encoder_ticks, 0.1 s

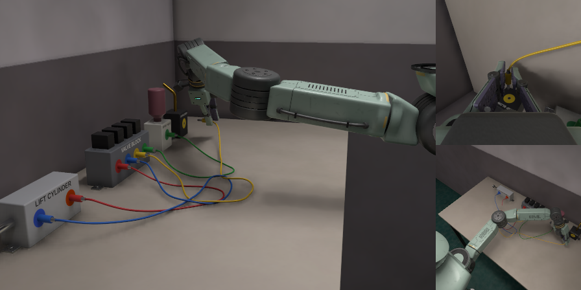R joints -9 97 84 65 67 71 -52, 801 -394 68, -2 -54 -84, 4 84 -54, 12. Torso joints 579. Base. Camera 408 936 380, 26 -93 -28, -96 -27 0
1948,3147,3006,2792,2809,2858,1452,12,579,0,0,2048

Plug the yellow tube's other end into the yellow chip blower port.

1983,3123,3005,2710,2809,2844,1488,0,579,0,0,2048
